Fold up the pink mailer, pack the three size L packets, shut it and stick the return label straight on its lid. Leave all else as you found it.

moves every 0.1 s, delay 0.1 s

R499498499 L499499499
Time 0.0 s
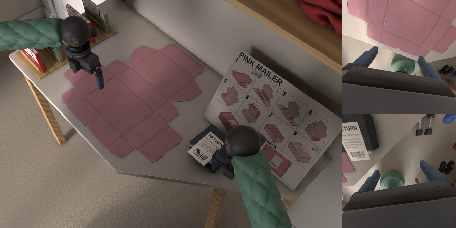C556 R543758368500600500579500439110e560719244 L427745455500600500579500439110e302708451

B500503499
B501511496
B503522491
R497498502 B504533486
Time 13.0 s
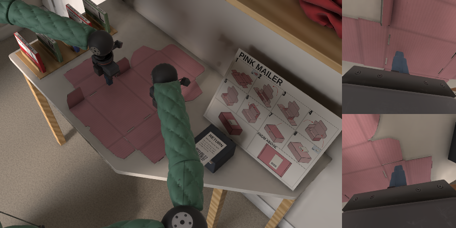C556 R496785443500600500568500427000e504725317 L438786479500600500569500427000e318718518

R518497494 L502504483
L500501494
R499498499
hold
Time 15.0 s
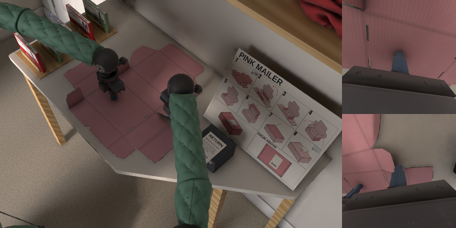C556 R497785447482596520566527430000e506734309 L441795472500600500569500427000e324723517

R480481519508499507500
R477487523502500502500
R474495527496500497500 L499503499500499500500
R473504528492500492500
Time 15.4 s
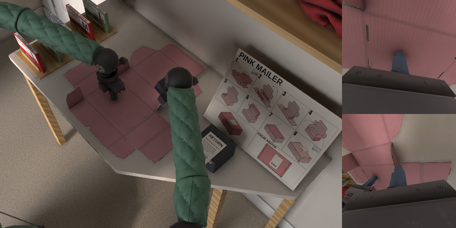C556 R488778456478594524565533431000e504732317 L441795472500600500569500428000e324722517

R475516526489500490500
R479526522487500489500
R484534517487499489500
R491537509488500489500
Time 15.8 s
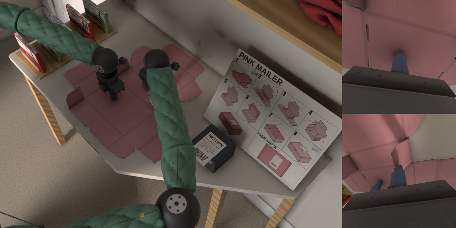C556 R478782466490599512568515428000e501728332 L441795472500600500569500428000e325722517

R495528504492500492500
R496513502495500495500
R498506500
R499500499
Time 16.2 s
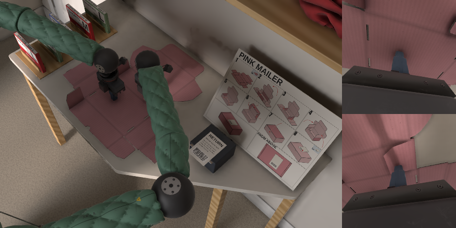C556 R477794468500600500569500427000e497728343 L441795472500600500569500428000e325722517

R501488497e498494504
R504475493e500490498
R513466485e503487489
R520468475e506489480
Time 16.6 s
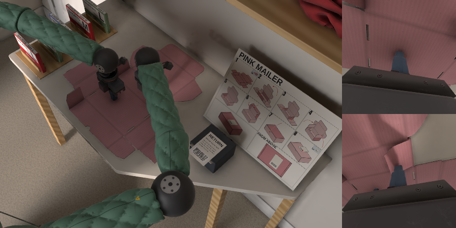C556 R479785465500600500569500427000e498723339 L441795472500600500569500428000e325722517

R522482463e510498468
R519495454
R507504450
R493508449
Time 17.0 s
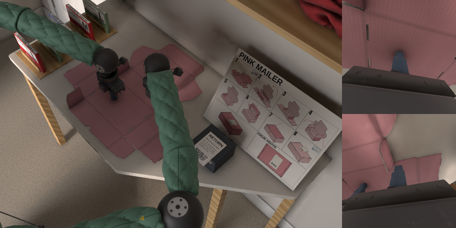C556 R486782447500600501569501427000e503722321 L441795472500600500569500428000e324722517

R481511450 L499503499
R475512453e505507466
R472513455e504507467
R472512456e503509469
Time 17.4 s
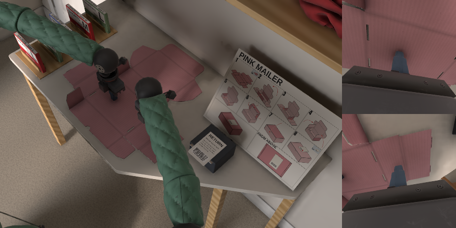C556 R477787427500600501569500427000e505724303 L441795472500600500569500428000e324722517

R472513456e502509469
R473514459499500500500e501509474
R480514472e501511484
R487514487e501510496
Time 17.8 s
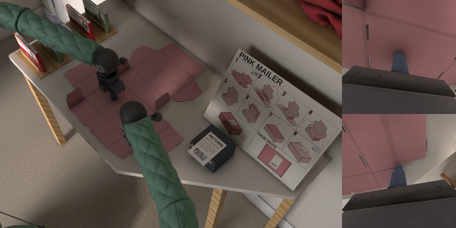C556 R468792411501600500569500427000e506726292 L441795472500600500569500428000e325722517

R490510499e501508506
R491503506e501503511
R494498506
R496496503501500501500
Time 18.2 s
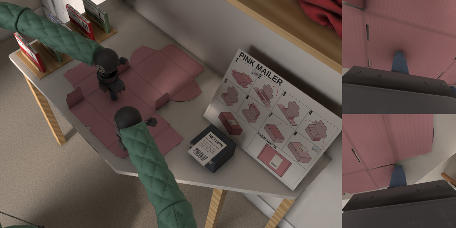C556 R464796410500600500569499427000e506728292 L441795472500600500569500428000e325722517

R497490503505500504500
R496482504509500508500
R494477506512500511500
R492476508514500512500
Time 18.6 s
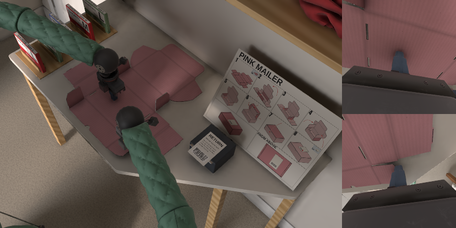C556 R463790411491599509568513428000e506729286 L441795472500600500569500428000e325722517

R489476512514500513500
R486478516513500511500
R481482520508500507500e501503510
R478487524502500502500e502497529
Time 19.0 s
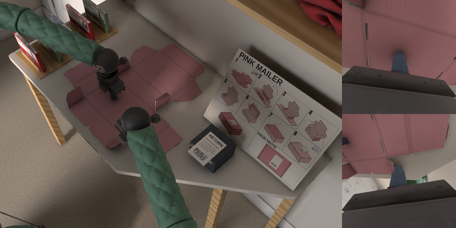C556 R457781417476594525564535432000e506732283 L441795472500600501569501428000e325722517

R474495527497500496500e502492545
R473505529492500492500e500488559
R474514528489500490500e497488566
R477517524489500489500e494489563
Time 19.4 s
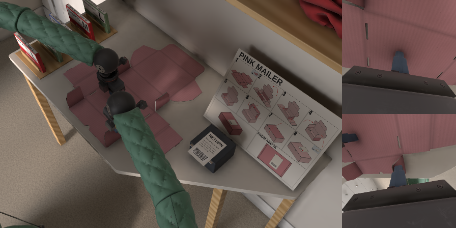C556 R447782429484597516567522429000e506726304 L441795472500600500569500428000e325722517

R482521518489500489500e492490557
R487523512490500490500
R492520507493500493500
R495515503496500496500
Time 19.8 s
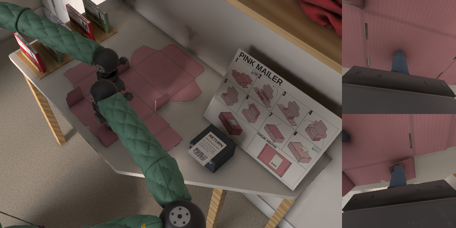C556 R442791434497600502569504427000e503723321 L441795472500600500569500428000e325722517

R499509500498500498500
R500501498
R502489496
R505476493
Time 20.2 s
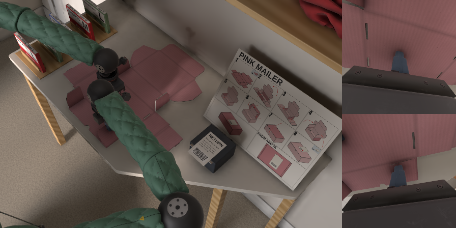C556 R441792435500600500569500427000e502722325 L441795472500600500569500428000e325722517

R513467485
R519468477501500499500
R520474474505500495500
R516481475508500491500e503490466
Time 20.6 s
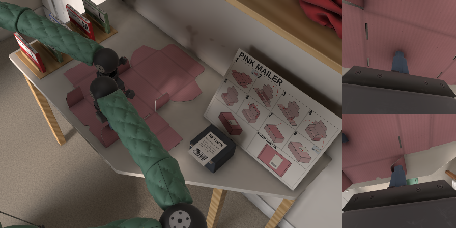C556 R448780427503600503569500427000e503717313 L441795472500600500569500428000e325722517

R509486480510500490500e501490472
R504488486510500489500
R499490491510500489500
R495491495510500489500
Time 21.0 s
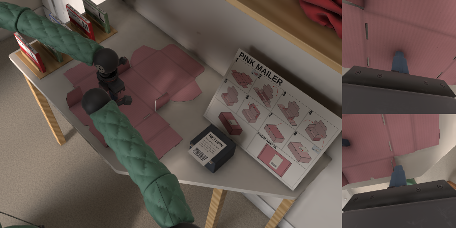C556 R451775420519597518569500427000e504712302 L441795472500600500569500428000e325722517

R494492498509500490500
R495494499507500492500
R497496499504500496500
hold
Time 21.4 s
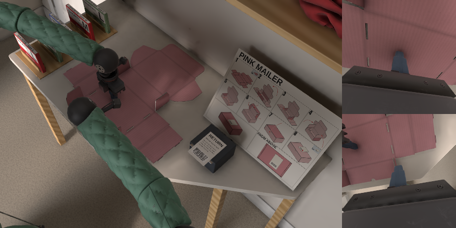C556 R449773420529592528569500427000e504711301 L441795472500600500569500428000e325722517

hold
hold
hold
R498500500503500496530 L498486500
R497500501507500493500 L497469501500501500500
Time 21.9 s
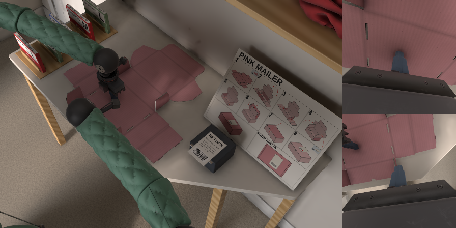C556 R449773420531590529569500427000e503711302 L441794472500600500569500428000e324721517

R496500501509500490500 L496453503501503500500
R495501501510501489500 L494451504501506500500e496481498
R494506502511500488500 L494460505503511499500e496483498
R495511502510500489500 L493475506504516500500
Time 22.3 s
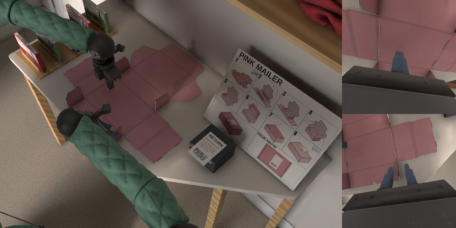C556 R447774421545579542569500427030e504712304 L439776474501600502562502421000e320713516

R497519501506500494500 L493486507505518500500
R498525500e501516509 L493489507505519500500
R499526500 L493491505505519500500
R499524499 L493492504505517500500
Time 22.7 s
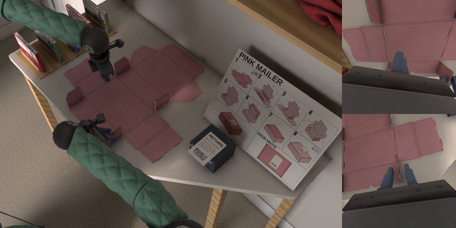C556 R446784421549574546568500427030e504718308 L436771477502600509538508408000e317711517

R499514499 L496495502504510500500
L498497500502504500500
hold
hold
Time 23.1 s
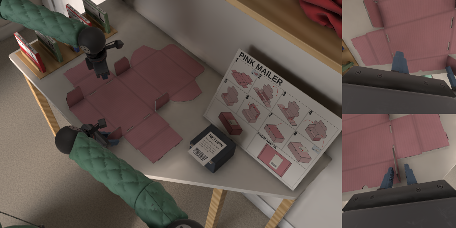C556 R446788421549574546568500427030e505720308 L435770478503599512529511405000e316710517

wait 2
R498499501500500500470 L498497501501506500540
R497499502 L496495503503512500540
R497499501 L494494504504515500540e496497500
R498498500 L494494504505516500540
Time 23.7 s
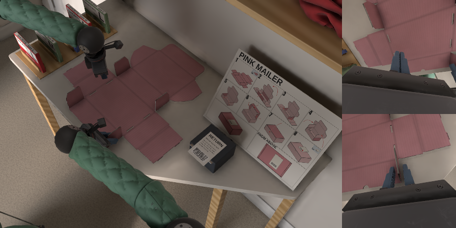C556 R446788422549574546569500427011e504720309 L434769478504599514521512403012e314710517

R500497500497500504500 L494494504505517499540
R502495501493500508500 L495495504505517499540
R503494502490500511500 L495494505505516500522
R504493503487500513500 L494494504505517500500
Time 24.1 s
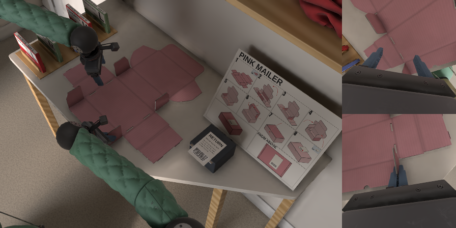C556 R446787423543581540569500427002e504718308 L432767481510598520494520402095e309709517

R504494503486500515500 L494494504505517500500
R504494504486501515500 L495494504505517500500
R505495504487501515500 L495494504504516500500e492500501
R505495504487500515500 L494494503504516500500e490499501
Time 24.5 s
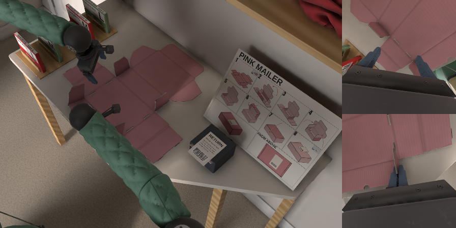C556 R448785425525594523568500427002e504716309 L430765483515596523469527409095e304709518

R505496504486500515500 L494493503505517500500
R505497504486500514500 L495494504505517500500
R506498504486500515500 L495494504505516499500
R506499504486501515500 L495494503505516499500
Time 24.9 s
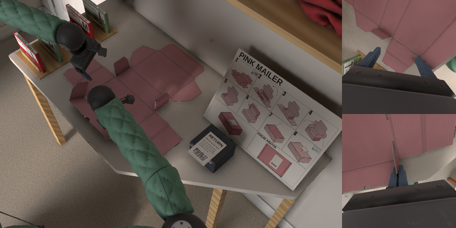C556 R450783427504600504569500427002e504718313 L427763485521594525448533421095e298709518

R505499505486500514500e498509521 L495494503504516500500
R506498505486500514500e498510521 L496495502504514500500
R506499504486500515500e498514521 L497496500502508500500
R506501504487500515500e498517521 L499498499
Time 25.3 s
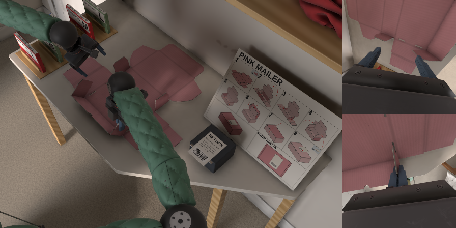C556 R452783429485598486569500427002e503720318 L426762487527593526434537435095e294710519

R506502504487500514500e497518523
R506502504486500514500e496517524 L500500499
R506502504486500514500 L499508499
R505502504487500514500 L499516499
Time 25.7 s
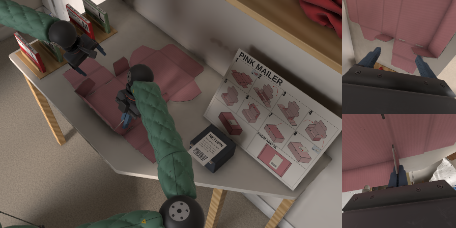C556 R455784431465588467569500427002e502726326 L426762487527593525432537437095e293710519

R505504503487500514500e494516526 L500520498e505509502
R504504503487500513500e492503526 L500517498e506507501
R503502501492500508500e494500519 L500512498
L499508499
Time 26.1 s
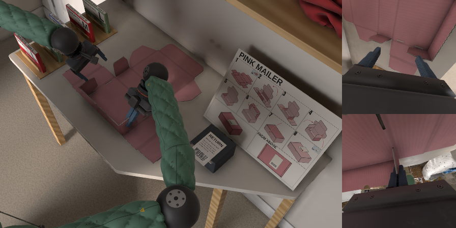C556 R457785434447569451568500427002e499729336 L425770487527593525432537436095e293713519

R500499498500500500500 L500505498
L500503498
hold
L500503499
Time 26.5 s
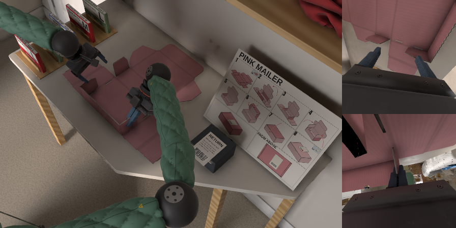C556 R457785434447569450568500427002e499729336 L425772487527593525432537436094e294714519

hold
hold
R500499499500500500528
hold
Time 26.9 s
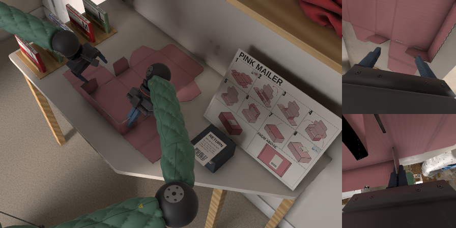C556 R457785434447568450568500427010e499729336 L425772487527593525432537436094e294714519

hold
hold
R501496499
R505485503e496489510
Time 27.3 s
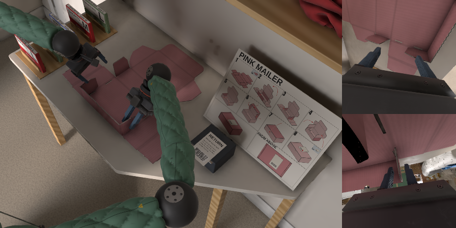C556 R458785434447568450568500427030e499729336 L425772487527593525432536436094e294714519

R511473509e492472516
R517466516e489469521
R523469521501500499500e486471526
R532480527502500498500e484481533
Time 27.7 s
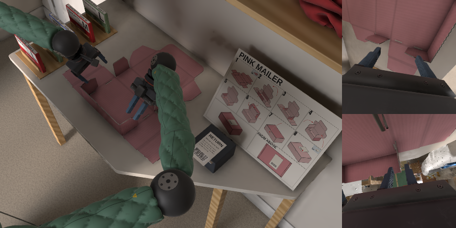C556 R463775439447568450568500427030e497719340 L425772487527593525432536436094e294714519

R537492531503500497500e482489538
R538500531502499497500e479495542
R538500532503499497500e479504544
R534506529503500497500e481516542
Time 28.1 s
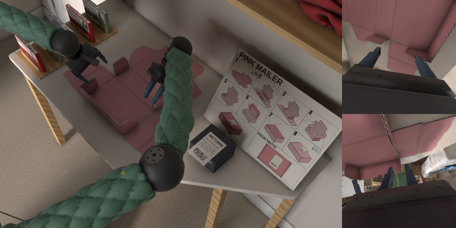C556 R481772455449572453569500427030e488711357 L425772487527593525432536436094e294714519

R529514523502500497500
R516523512
R506529504
R500532499
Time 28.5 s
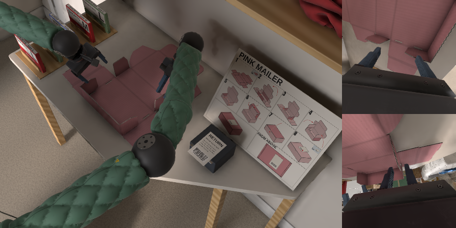C556 R489780462451574454568500427030e484718365 L425772487527593525432536436094e294714519

R500527498
R500515498e495514510
R500505498
hold
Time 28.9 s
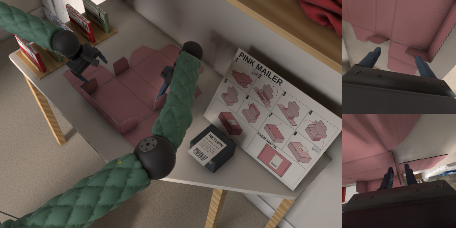C556 R489788462451574454569500427030e485722366 L425772487527593525432536436094e294714519

hold
R498498501501500500470
R497498502
hold
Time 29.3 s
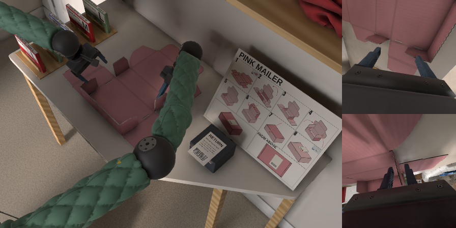C556 R488788462451574454569500427024e484722366 L425772487527593525432536436094e294714519

R499499499
R499498498502500498500
R498497498504500495500
R497495496508500492500
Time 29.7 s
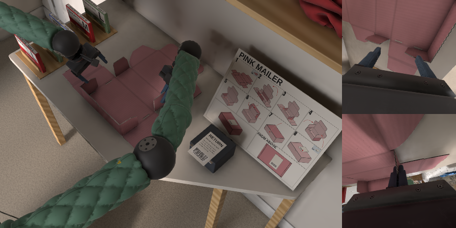C556 R488788462454577456569500427002e485720364 L425772487527593525432536436094e294714519

R497494496510500489500
R496494495512500487500
R496494495513500486500e507479479
R495494494514500486500
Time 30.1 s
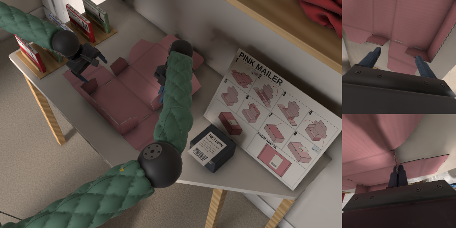C556 R486786461467589468568500427002e489713356 L425772487527593525432536436094e294714519

R495494495514499486500
R495495495514499486500
R494495494513500486500
R494495493514500486500e503483479
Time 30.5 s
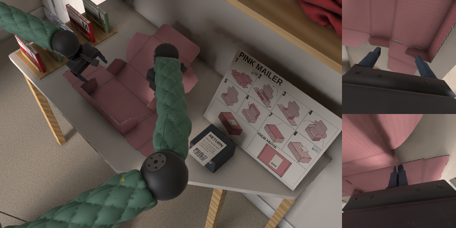C556 R484784459486598487568500427002e492703344 L425772487527593525432536436094e294714519

R494496493514499486500
R494496493514499486500
R494498494513500486500
R494498494513500486500
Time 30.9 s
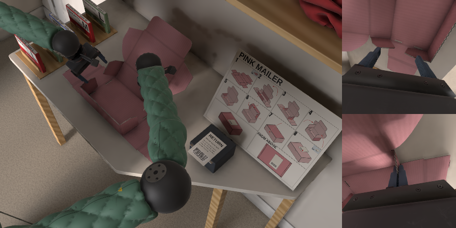C556 R482783457507600507568500427002e493694333 L425772487527593525432536436094e294714519

R494498494513499486500 L500503499500500500500
R494499493513499486500 L500505499496499504500
R494500493514499486500e498491492 L499508498492499508500
R494501493513500486500 L500510499490499511500
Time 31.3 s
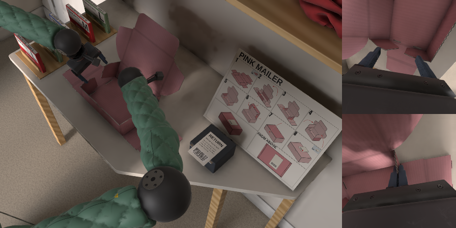C556 R479784454530591528568500427002e492686325 L425773486520596519430528434094e296714519

R494501494512500487500 L501511500490500511500
R496500496508499492500 L501510500492500509500
L501509499494499507500
L500506499497499503500
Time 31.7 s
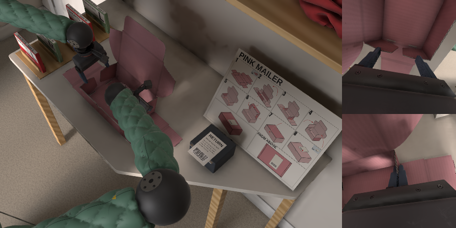C556 R478784453541583538569500427002e492684323 L425776487505600505427507432095e301715519

hold
hold
hold
R500499499501500500528 L500505498499500501460
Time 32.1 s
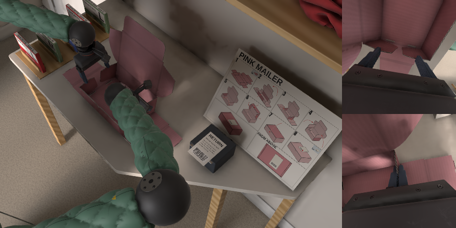C556 R478784453541583538569499427002e492684323 L425776487505600505428507431095e301715519

R499497498 L500506498498500503460
R493486493 L500507498497500504460e510504500
R488473486499500501500 L500506499496500504500e509504500
R491467474497500504500 L500504499e508504500
